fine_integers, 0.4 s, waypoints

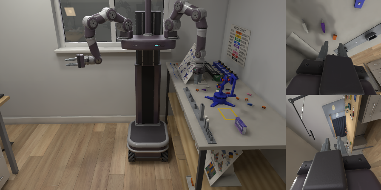R 303 -602 250, 35 -94 0, 8 3 -100, 26. L 261 382 77, 0 1 -100, 69 -73 0, 34. Base. Camera 1900 -39 725, -91 0 -42, 0 100 -1
30265,-60225,24977,-2783,20053,-19742,2555,26113,38188,7696,-29150,-11556,-37,3391,0,0,0

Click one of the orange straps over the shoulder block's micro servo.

30272,-60204,24984,-2771,20046,-19743,2555,25914,38168,5103,-29607,-10557,3,3391,3,2,0
